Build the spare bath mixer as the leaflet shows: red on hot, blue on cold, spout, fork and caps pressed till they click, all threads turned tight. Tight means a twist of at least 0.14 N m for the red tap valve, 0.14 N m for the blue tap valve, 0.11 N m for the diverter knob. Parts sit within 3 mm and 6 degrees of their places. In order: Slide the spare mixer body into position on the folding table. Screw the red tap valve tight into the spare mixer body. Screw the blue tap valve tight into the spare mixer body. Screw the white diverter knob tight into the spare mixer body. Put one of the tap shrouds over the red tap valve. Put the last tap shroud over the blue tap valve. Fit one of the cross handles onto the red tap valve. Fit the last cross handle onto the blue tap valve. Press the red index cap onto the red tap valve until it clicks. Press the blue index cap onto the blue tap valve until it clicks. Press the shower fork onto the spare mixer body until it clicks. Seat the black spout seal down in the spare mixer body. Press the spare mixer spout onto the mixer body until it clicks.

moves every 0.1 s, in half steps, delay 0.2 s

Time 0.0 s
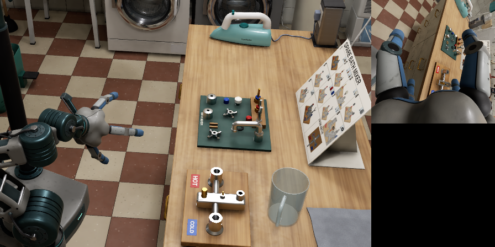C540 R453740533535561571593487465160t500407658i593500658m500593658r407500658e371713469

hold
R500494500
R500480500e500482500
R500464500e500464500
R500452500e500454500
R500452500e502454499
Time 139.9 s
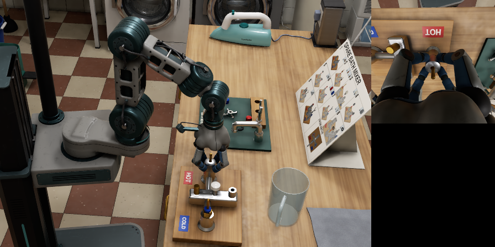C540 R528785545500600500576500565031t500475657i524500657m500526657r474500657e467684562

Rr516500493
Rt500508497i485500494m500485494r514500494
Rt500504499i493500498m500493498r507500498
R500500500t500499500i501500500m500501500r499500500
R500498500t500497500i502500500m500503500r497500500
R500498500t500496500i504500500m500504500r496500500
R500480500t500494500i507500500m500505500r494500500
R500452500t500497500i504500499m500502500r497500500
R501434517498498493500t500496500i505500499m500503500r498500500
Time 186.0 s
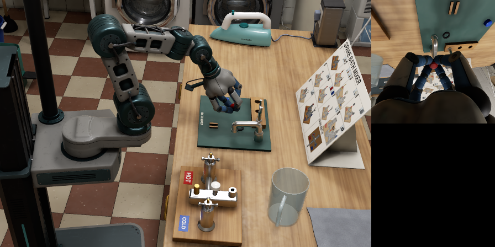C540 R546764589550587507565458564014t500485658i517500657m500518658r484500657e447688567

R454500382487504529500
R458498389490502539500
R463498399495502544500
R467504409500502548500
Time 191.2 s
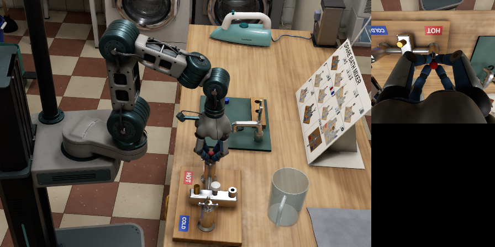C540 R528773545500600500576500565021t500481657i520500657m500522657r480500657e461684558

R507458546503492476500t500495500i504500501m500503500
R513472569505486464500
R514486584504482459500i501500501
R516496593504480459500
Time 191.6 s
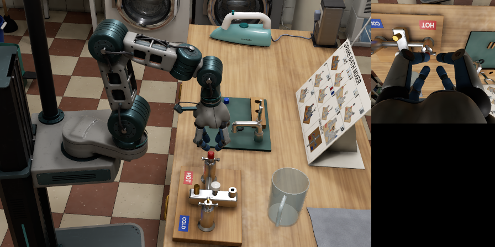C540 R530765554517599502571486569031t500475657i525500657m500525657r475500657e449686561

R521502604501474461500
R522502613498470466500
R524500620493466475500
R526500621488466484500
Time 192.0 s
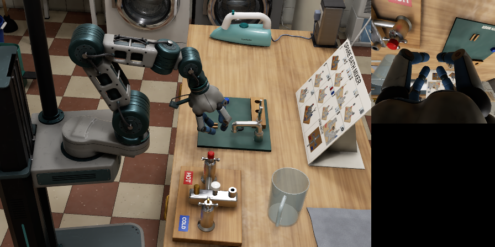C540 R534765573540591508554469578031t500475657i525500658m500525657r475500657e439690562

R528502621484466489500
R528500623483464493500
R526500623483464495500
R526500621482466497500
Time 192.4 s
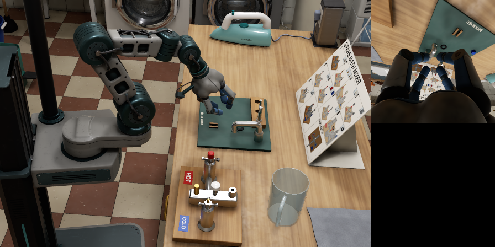C540 R540765602547587511526474593031t500475657i525500658m500525657r475500657e445689567

R528502621480468504500
R527506619480468517500
R527518611481472528500
R525530597483478535500
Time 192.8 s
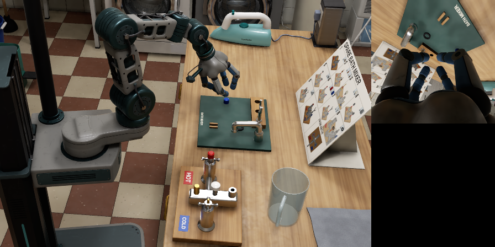C540 R545765628541591509503488599031t500475657i525500658m500525657r475500657e462684582

R524546587486482540500
R523560576490484539500
R519572560494488534500
R513576541496492526500
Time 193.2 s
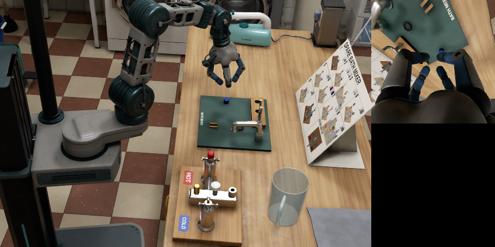C540 R549775647513599502490499600031t500475657i525500658m500525657r475500657e485689604

R507566525498496514500
R505552512500500506500
R501528504
hold
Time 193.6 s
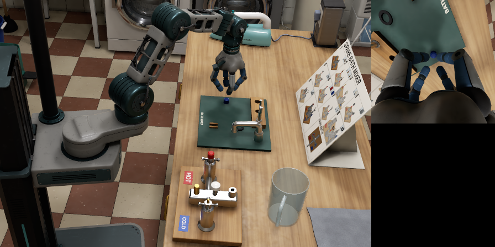C540 R550789653500600499487501599031t500475657i525500658m500525657r475500657e497698613

hold
hold
hold
R501516498
R501534498
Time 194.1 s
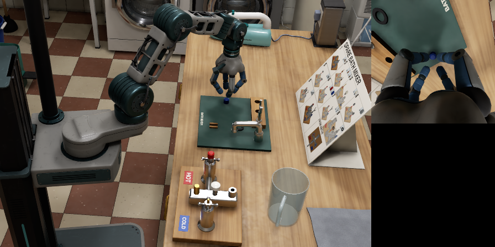C540 R550790653500600500487500599031t500475657i525500658m500525657r475500657e497698613

R501542498
R501538498
R500530500
R498524499
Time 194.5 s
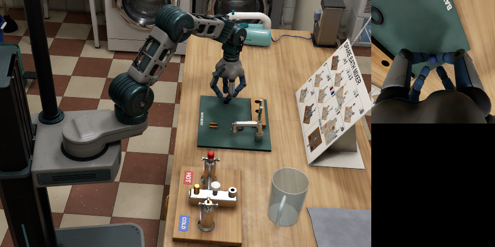C540 R550797653500600500487500599031t500475657i525500658m500525657r475500657e499700614

R500514500
hold
hold
Rt500504500i495500500m500495500r505500500
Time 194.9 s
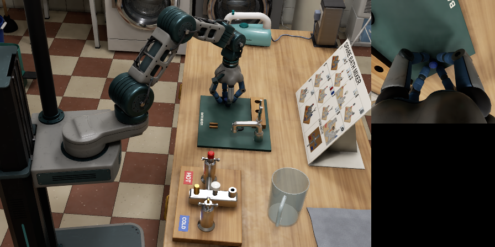C540 R550801653500600500487500599031t500475657i525500658m500525657r475500657e500701615

hold
Rt500504500i495500500m500495500
Rt500504500i494500500m500495500r505500500
Rt500504500i495500500m500495500r505500500
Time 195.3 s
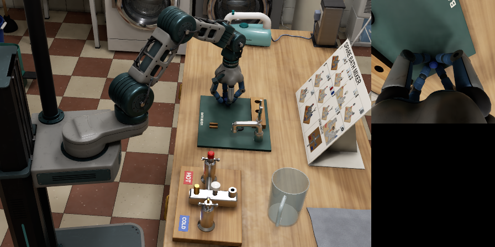C540 R550801653500600500487500599023t500479657i521500658m500521657r479500657e500701614

Rt500504500i494500500m500495500r505500500
Rt500501500i498500499m500499499r501500499
Rt500505497i490500495m500491495r509500495
Rt500510494i482500489m500483490r517500490
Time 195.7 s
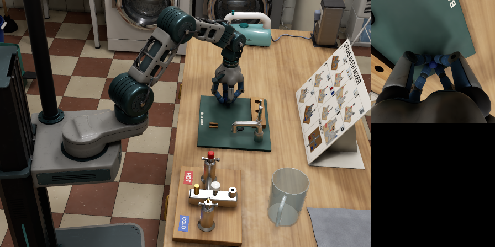C540 R550801653500600500487500599017t500482658i518500659m500518658r481500658e500701614

Rt500514492i477500486m500477487r523500487
hold
Rt500512494m500479488
Rr521500488
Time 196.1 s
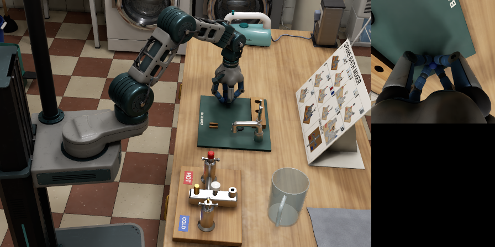C540 R550801653500600500487500599014t500483656i516500657m500516657r483500657e500701614

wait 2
R499470498501500498500
R498436491504500495500
R494408473508502486500
R490398455513504479500
R490402436517508470500
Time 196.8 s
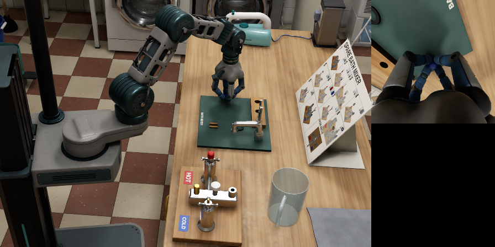C540 R550792652503600502487498599014t500483656i516500657m500516657r483500657e494695609

R490416424519510464500
R491432412520514460500
R496444403518516462500
R500460387512520468500
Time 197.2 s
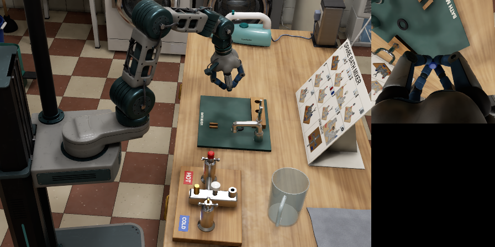C540 R549773638527595514492487599014t500483656i516500657m500516657r483500657e473685587

R506474376507524477500
R509488371503526489500e444510456
R512496370501528498500
R508500371498528501500
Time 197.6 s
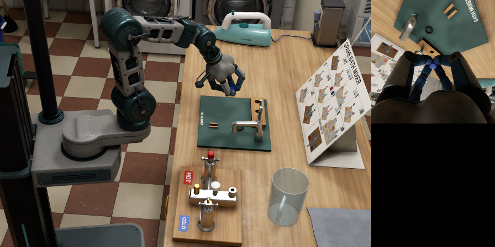C540 R551765614549586517503479598014t500483656i516500657m500516657r483500657e456685572

R501502371497528503500
R493500370498528501500
R485500370498528501500
R476500372498528501500
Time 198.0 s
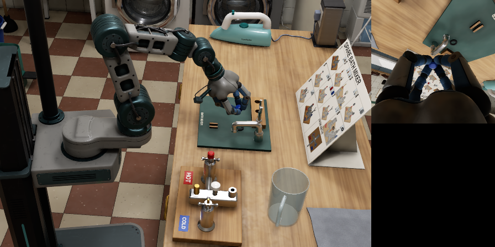C540 R552764586551586506523480595014t500483656i516500657m500516657r483500657e451686567

R469500374497528503500
R462500378497526503500
R455500378497526503500
R450500381497526503500
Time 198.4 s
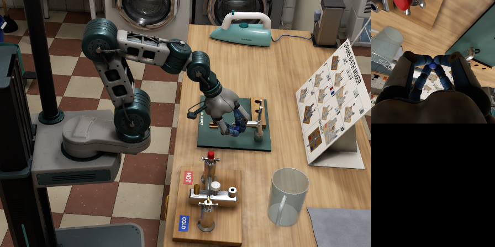C540 R547765558550587495542481589014t500483656i516500657m500516657r483500657e445688564

R446500381498526506500
R445500383502526515500
R447500384505526525500
R456498391511522533500
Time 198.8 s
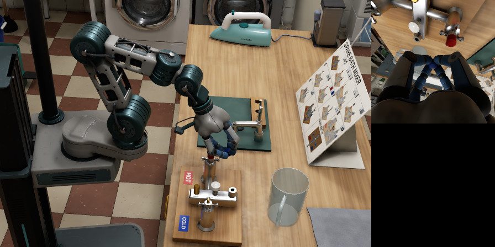C540 R537765532545588485558484580014t500483656i516500657m500516657r483500657e441689562

R464498397516518538500
R474504406521514540500
R481510417522510538500
R487518438519508529500
